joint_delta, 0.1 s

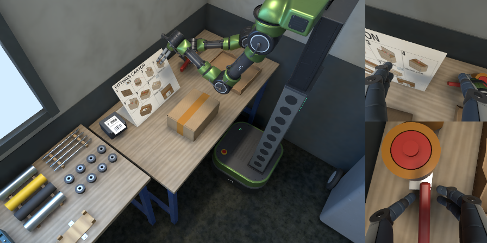R joints -26 29 49 -33 -48 -161, 652 -48 44, 5 -37 -93, -97 -24 5, 41, tips 0 -30 145, 12 29 146, -12 29 147. L joints 3 15 106 36 -88 96, 653 198 272, 49 9 -87, 18 -98 0, 126, tips 0 75 145, 12 -74 147, -12 -74 147. Torso joints 708. Base. Camera -184 1178 1368, 34 -47 -82, -81 -59 1

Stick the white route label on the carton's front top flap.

R500477614538422440500t500499500i500500500m500500500 Lt500500500i500501500m500500500 B500500500
